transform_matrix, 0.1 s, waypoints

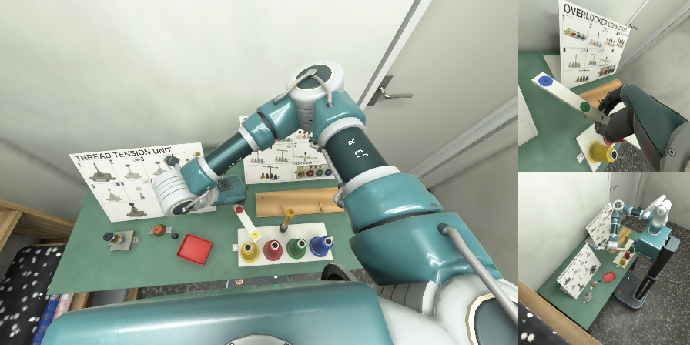R 341 56 226, -2 -1 -100, 50 -87 0, 20, tips 15 28 124, 23 63 125, 6 63 125, -10 43 56, -22 41 51. Base. Head -5 60. Camera 120 -7 757, 49 -4 -87, -9 -100 0
matrix: 0.867 0.499 -0.016 0.341 0.499 -0.867 -0.007 0.056 -0.017 -0.002 -1.000 0.226; gripper: 0.020; thumb: 0.015 0.028 0.124; index: 0.023 0.063 0.125; middle: 0.006 0.063 0.125; ring: -0.010 0.043 0.056; little: -0.022 0.041 0.051
base: 0.000 0.000 0.000
head: -0.087 1.049

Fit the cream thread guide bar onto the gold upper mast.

matrix: 0.920 0.392 -0.021 0.339 0.392 -0.920 -0.014 0.049 -0.024 0.005 -1.000 0.233; gripper: 0.005; thumb: 0.015 0.038 0.122; index: 0.023 0.059 0.124; middle: 0.006 0.057 0.123; little: -0.021 0.041 0.051
base: 0.000 0.001 0.000
head: -0.086 1.047
